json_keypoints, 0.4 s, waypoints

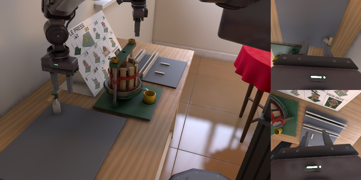R 603 -133 220, 0 0 -100, 66 -75 0, 42. L 534 374 164, 0 0 -100, 91 42 0, 42. Base. Camera -112 825 663, 50 -67 -55, -79 -62 5
{"right": {"points": [602.8, -133.1, 340.5, 582.2, -110.0, 220.5, 622.9, -156.6, 220.5]}, "left": {"points": [534.5, 373.5, 284.0, 562.2, 386.5, 164.0, 505.9, 360.6, 164.1]}, "base": [0.0, 0.0, 0.000]}

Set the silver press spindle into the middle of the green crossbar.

{"right": {"points": [602.2, -132.6, 341.0, 581.7, -109.5, 221.0, 622.4, -156.0, 221.0]}, "left": {"points": [533.7, 373.9, 284.2, 561.5, 387.0, 164.2, 505.3, 361.1, 164.3]}, "base": [0.0, 0.0, -0.157]}
